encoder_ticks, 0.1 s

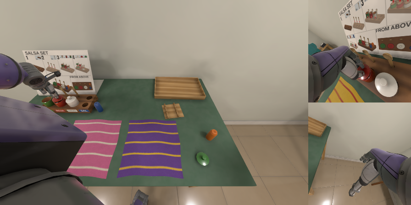R joints 79 90 -41 106 -96 71 -163, 458 -440 313, 0 0 -100, 100 0 0, 96, tips 15 -12 123, 21 106 124, 4 106 125, -13 107 122. L joints 47 106 -70 81 64 -37 87, 246 753 114, -3 4 -100, -18 -98 -3, 7, tips 15 -33 124, 24 -54 125, 7 -57 126, -10 -43 55. Torso joints 469. Base. Head 28 48. Camera 138 37 536, 59 31 -74, 47 -88 0
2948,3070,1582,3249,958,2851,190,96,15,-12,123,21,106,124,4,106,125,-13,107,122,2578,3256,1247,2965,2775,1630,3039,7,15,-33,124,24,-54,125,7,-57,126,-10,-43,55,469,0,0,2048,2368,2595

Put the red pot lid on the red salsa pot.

2948,3070,1582,3249,958,2851,190,96,15,-12,123,21,106,124,4,106,125,-13,107,122,2576,3251,1248,2965,2757,1623,3051,0,14,-45,120,23,-50,124,6,-49,123,-10,-43,55,469,0,0,2048,2368,2595
